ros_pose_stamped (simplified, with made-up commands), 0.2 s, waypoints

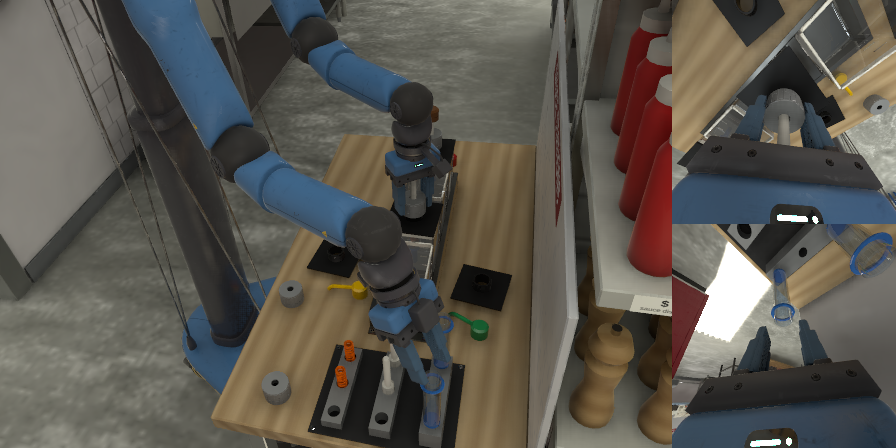R 583 -534 202, 37 -22 -91, 50 86 0, 42. L 494 -144 184, 0 0 -100, -81 -59 0, 49. Base. Camera 656 -1042 920, -26 71 -65, 96 26 -10
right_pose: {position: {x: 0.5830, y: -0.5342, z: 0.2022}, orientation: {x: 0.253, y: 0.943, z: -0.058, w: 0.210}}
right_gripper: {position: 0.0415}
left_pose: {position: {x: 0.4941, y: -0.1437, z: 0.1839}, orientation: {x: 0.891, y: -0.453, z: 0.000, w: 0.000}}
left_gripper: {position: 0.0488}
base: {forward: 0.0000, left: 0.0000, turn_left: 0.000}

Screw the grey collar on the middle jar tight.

right_pose: {position: {x: 0.5828, y: -0.5344, z: 0.2026}, orientation: {x: 0.253, y: 0.943, z: -0.058, w: 0.209}}
left_pose: {position: {x: 0.4934, y: -0.1439, z: 0.1835}, orientation: {x: 0.614, y: -0.790, z: -0.001, w: 0.000}}
left_gripper: {position: 0.0347}
base: {forward: 0.0003, left: 0.0000, turn_left: 0.000}
